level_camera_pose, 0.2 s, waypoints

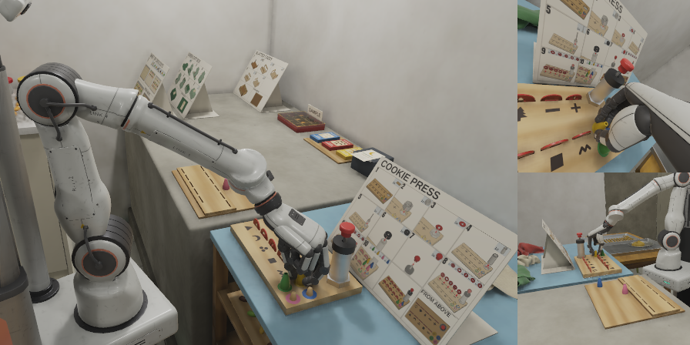R 139 650 792, 4 100 -4, 94 -5 -33, 12, tips 21 49 176, 34 81 179, 9 83 178, -15 61 79, -31 60 72. Base. Camera 1520, 2 44 90, 100 -6 0
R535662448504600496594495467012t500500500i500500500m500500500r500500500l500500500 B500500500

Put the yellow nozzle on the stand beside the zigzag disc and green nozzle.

R535663448504600496594495467014i499502500m500502500l501499500
